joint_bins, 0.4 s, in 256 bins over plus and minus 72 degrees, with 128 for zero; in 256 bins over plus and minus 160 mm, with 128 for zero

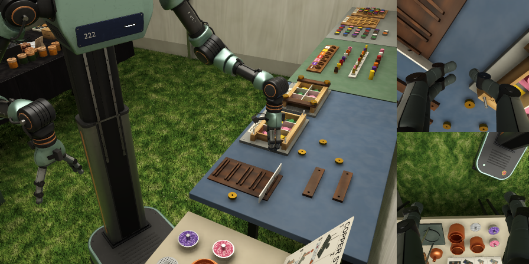R joints -28 33 132 29 -98 -91, 270 -309 192, 0 0 -100, -38 92 0, 126, tips 0 -75 146, 12 74 147, -12 74 147. L joints 4 29 76 33 -78 -41, 438 436 76, 6 -5 -100, -83 55 -8, 20, tips 0 19 145, 12 -18 147, -12 -19 147. Torso joints 931. Base. Camera 1168 -459 881, -67 50 -55, 62 79 -4

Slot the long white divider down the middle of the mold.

128 128 128 128 128 128 255 128 128 128 128 128 128 128 128 128 150 102 112 96 127 197 42 128 128 128 128 128 128 128 128 128 128 128 128 128
